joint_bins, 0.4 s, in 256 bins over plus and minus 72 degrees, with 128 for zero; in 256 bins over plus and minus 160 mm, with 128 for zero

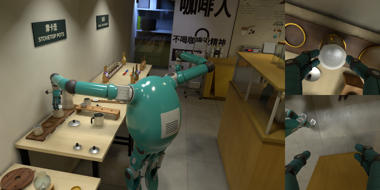R joints 95 138 -75 125 115 -97 65, 196 -491 1107, -1 -1 -100, 58 -82 0, 100, tips 0 -60 145, 12 58 146, -12 58 147. L joints 83 71 -76 57 -82 86 -32, 544 492 955, -1 2 -100, 82 -57 -2, 57, tips 0 38 146, 12 -36 147, -12 -36 147. Torso joints 481. Base. Camera -1044 971 1734, 70 -60 -39, -63 -77 5

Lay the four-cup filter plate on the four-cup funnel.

128 128 128 128 128 128 128 204 128 128 128 128 128 128 128 128 128 128 128 128 128 129 128 128 129 128 137 129 128 120 129 128 120 129 128 128 128 128
